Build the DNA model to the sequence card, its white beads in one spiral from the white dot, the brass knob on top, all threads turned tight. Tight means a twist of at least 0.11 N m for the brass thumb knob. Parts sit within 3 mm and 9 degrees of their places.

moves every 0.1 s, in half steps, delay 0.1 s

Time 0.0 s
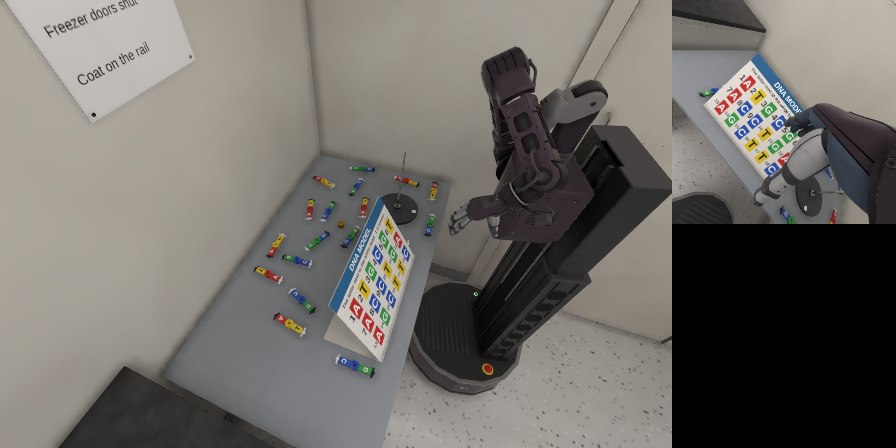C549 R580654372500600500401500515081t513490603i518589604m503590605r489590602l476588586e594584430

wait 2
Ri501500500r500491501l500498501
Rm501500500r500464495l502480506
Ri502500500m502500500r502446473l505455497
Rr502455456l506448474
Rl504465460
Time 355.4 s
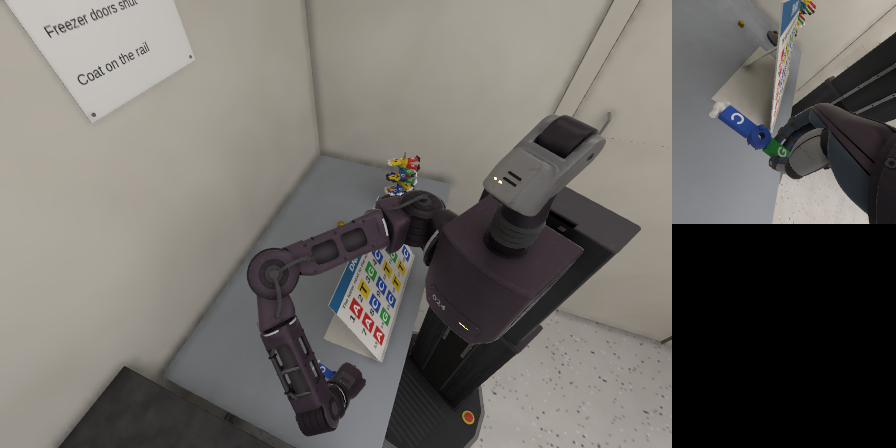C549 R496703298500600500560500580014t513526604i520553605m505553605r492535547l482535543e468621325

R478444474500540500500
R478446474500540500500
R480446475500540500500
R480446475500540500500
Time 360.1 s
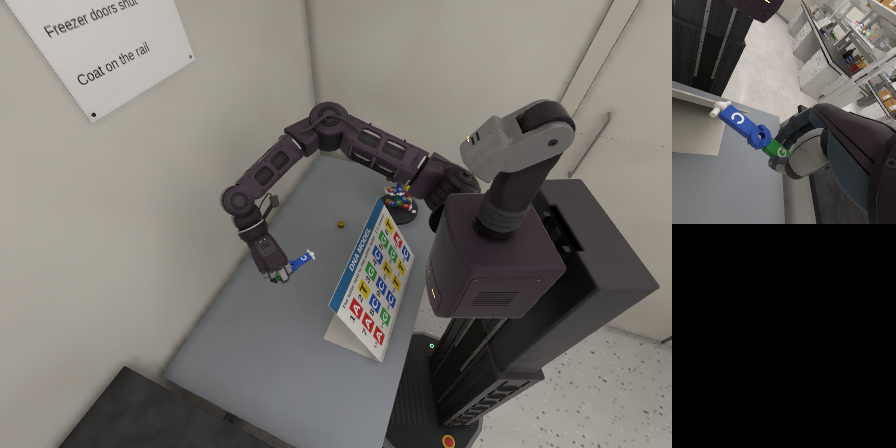C549 R462658352500600500559500420014t513526604i520552605m505552605r491536547l482535543e493599407

B500500416
B500500414
B500500414
B500501413
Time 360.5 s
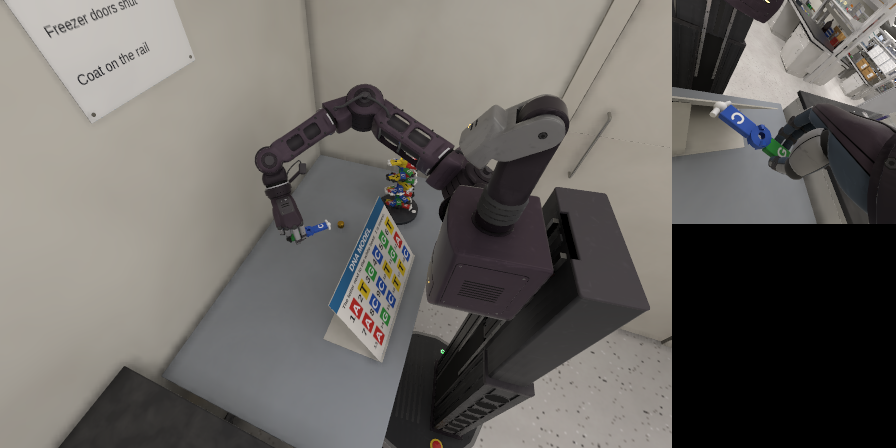C549 R471658381500600500537500407014t513526604i520552605m505552605r491536547l482535543e514599425

B500501413
B500500413
B500500414
B500500416
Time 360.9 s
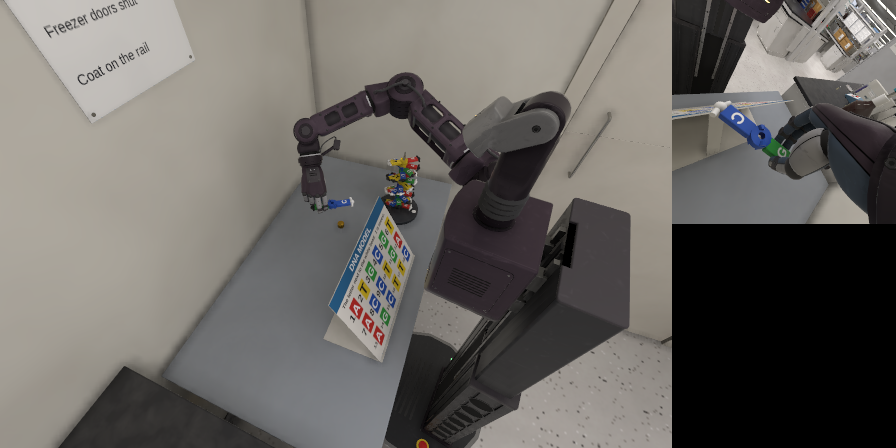C549 R486658406500600500512500401014t513526604i520552605m505552605r491536547l482535543e540599438

B500500416
B500500419
B500500420
B500500422
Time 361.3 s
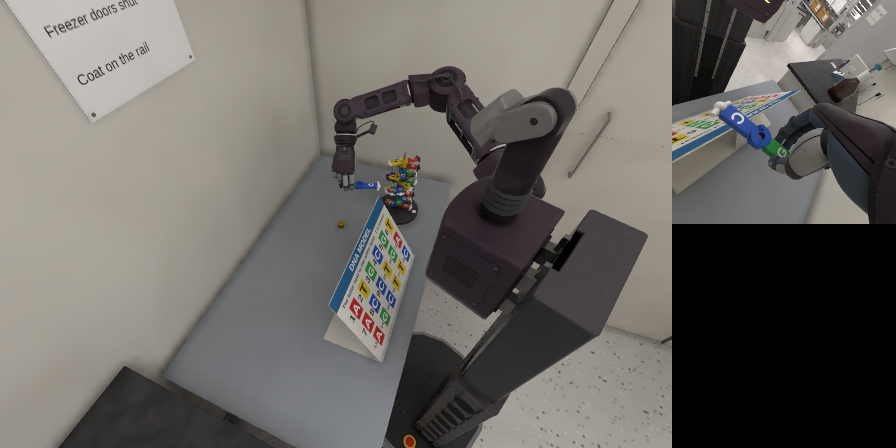C549 R507658426500600500487500401014t513526604i520552605m505552605r491536547l482535543e567599444

B500500425
B500500428
B500500431
B500501436
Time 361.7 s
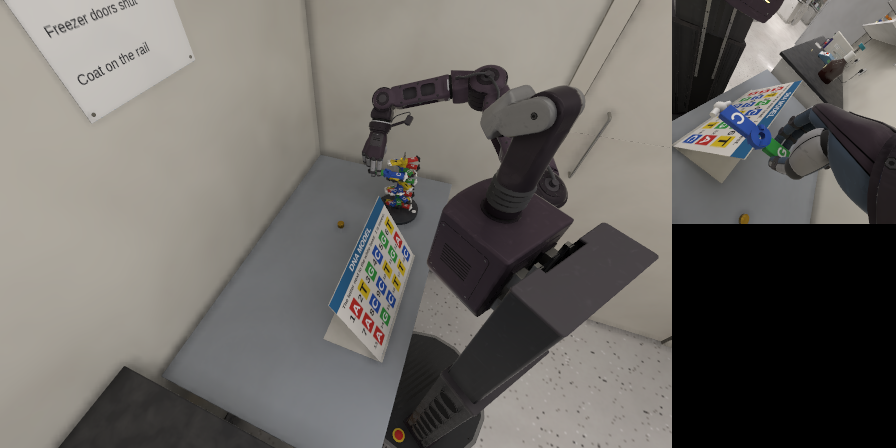C549 R529658439500600500465500406014t513526604i520552605m505552605r491536547l482535543e592599443

B500501439
B500500443
B500500447
B500500451
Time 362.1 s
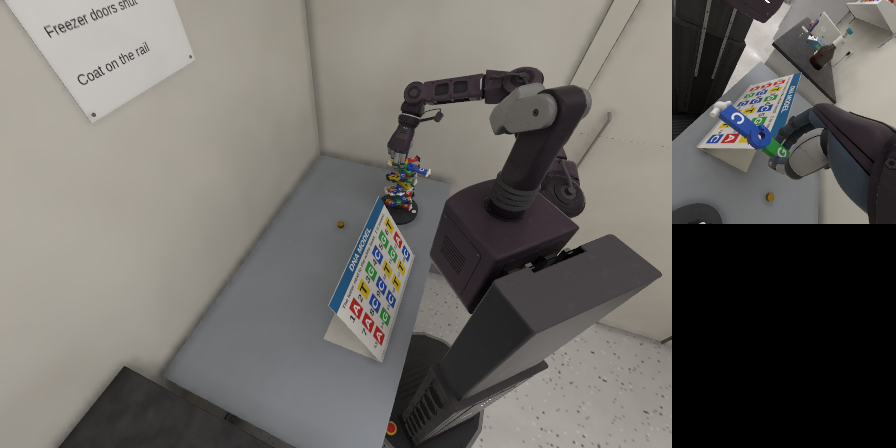C549 R548658446500600500449500414014t513526604i520552605m505552604r491536547l482535543e612599438

B500500456
B500500461
Rt502519493i499492497m499492497 B500500467
B500500472
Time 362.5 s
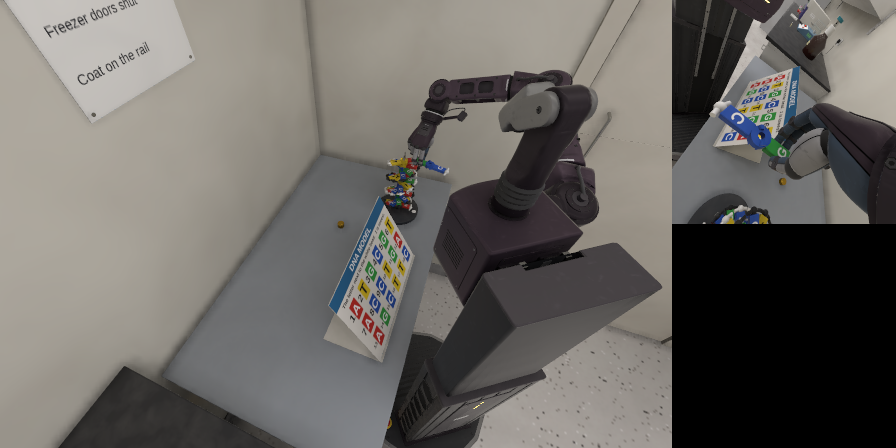C549 R563658449500600500439500421014t513526604i520552605m505552605r491536547l482535543e625599433

B500500477
B500500483
B500500488
B500500494
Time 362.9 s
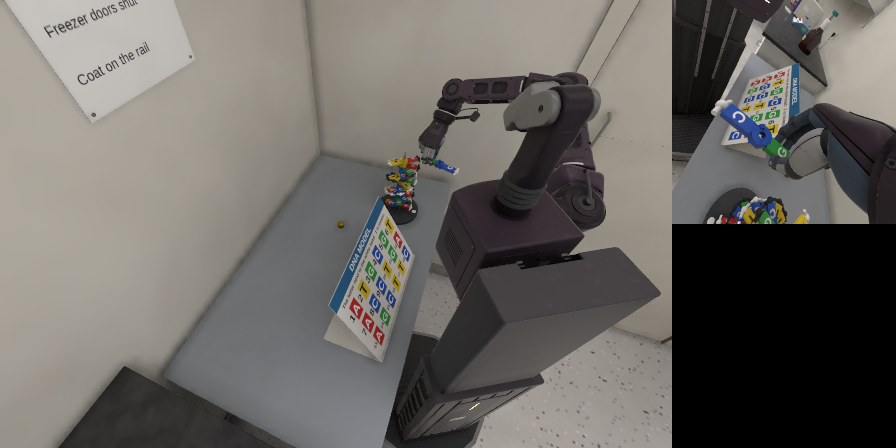C549 R570658449500600500434500425014t513526604i520553605m505553605r491536547l482535543e632599429

hold
hold
R496498504500508500500e506508500
R495498512500518500500e510514502
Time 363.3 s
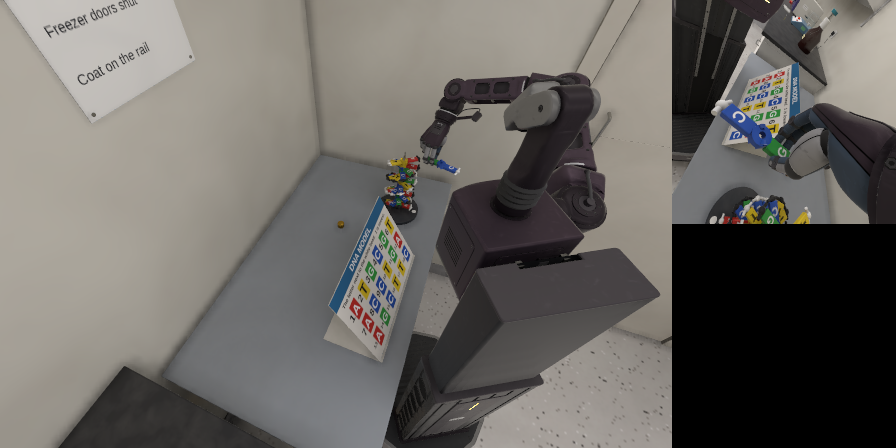C549 R571658449500600500433501426014t513526604i520553605m505553605r491536547l482535543e633599428

R493500522500528500500e512514501
R491498528500534500500e510512500
R489498530500538500500e512516501
R489498530502538500500e512514501
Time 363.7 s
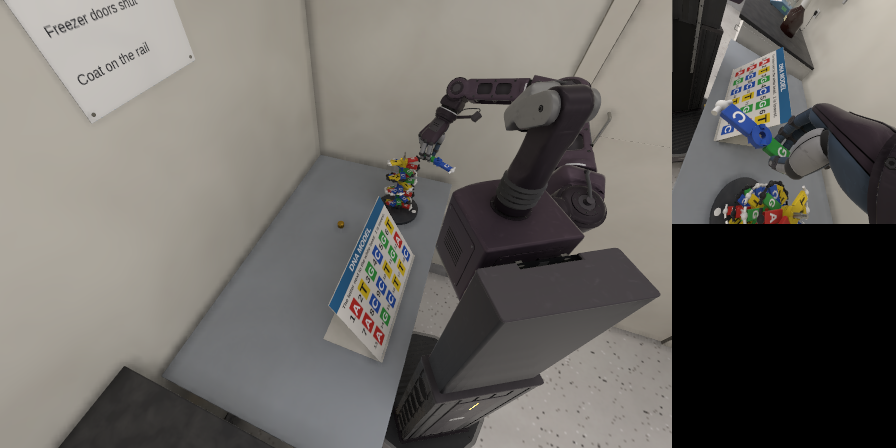C549 R570658454500600500420500440014t513526604i520553605m505553605r491536547l482535543e635601429

R491498530502538500500e512514501
R491498530500540500500
R489498530500540500500
R489498530502538500500
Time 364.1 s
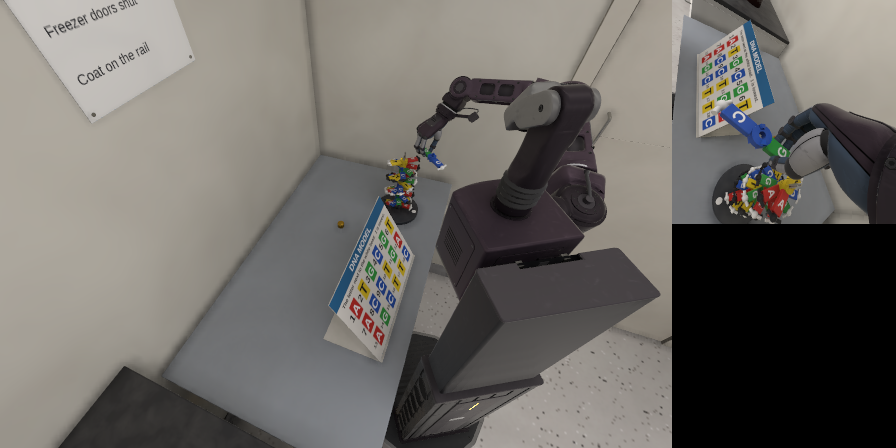C549 R568657461500600500407500464014t513526604i520553605m505553605r491536547l482535543e637604429

R489498530502538500500e504504500
R489498530502538500500
R489500530500538500500
R489498530500538500500
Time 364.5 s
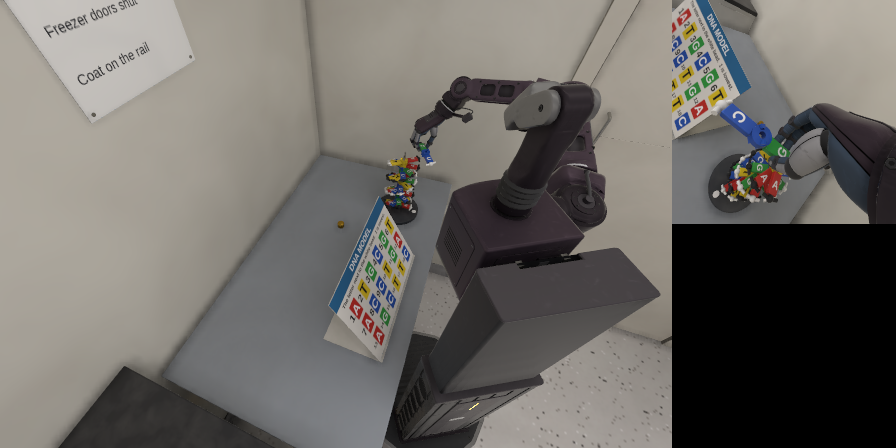C549 R566657467500600500400501490014t513526604i520553605m505553605r491536547l482535543e637604429

R489498528502538500500t501518494
R491498528502538500500
R491498530502540500500e486476497
R491498532500540500500e480474497
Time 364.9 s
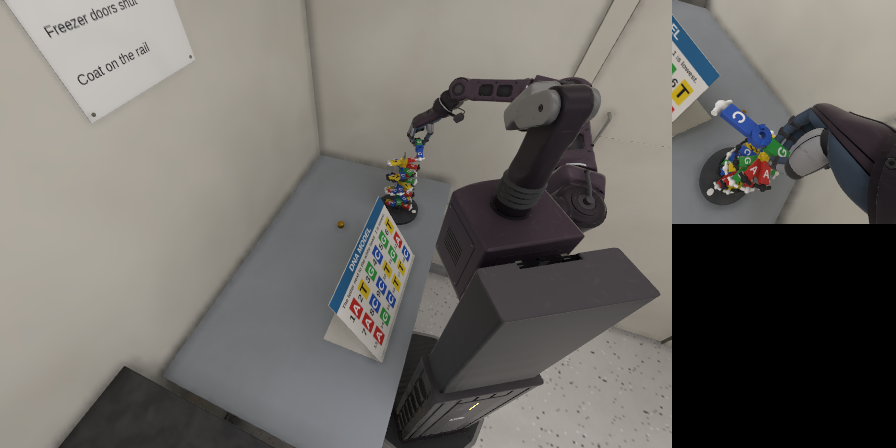C549 R564657474500600500401500517014t513526604i520553605m505553605r491536547l482535543e636602428

R489498530500538500500
R489498530502538500500
R489500530502538500500e480488501
R489504530502538500500e480496503
